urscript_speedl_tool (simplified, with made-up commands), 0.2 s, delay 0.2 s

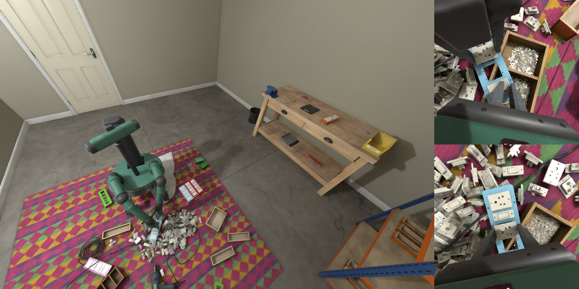R -541 1786 421, 0 100 0, -100 0 5, 55. L -551 1795 523, -22 94 -27, -77 0 64, 16. Base. Camera 1864, 5 72 69, 100 -7 0

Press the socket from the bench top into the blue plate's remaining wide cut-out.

right: speedl(in_tool([-0.002, 0.003, 0.026, 0.00, 0.00, 0.00]), a=5)
right: rq_move(149)
left: speedl(in_tool([-0.003, -0.001, 0.005, 0.00, 0.00, 0.00]), a=5)
left: rq_move(218)
set_base([0.000, 0.000, 0.00])
